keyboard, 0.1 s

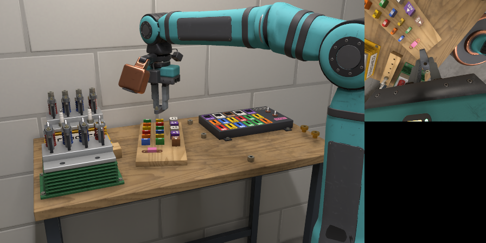R -66 340 1050, 1 100 0, 91 0 -42, 20. Base. Camera 531, 0 35 94, 100 0 0

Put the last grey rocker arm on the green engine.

> a24 r6 s10 q6 x20
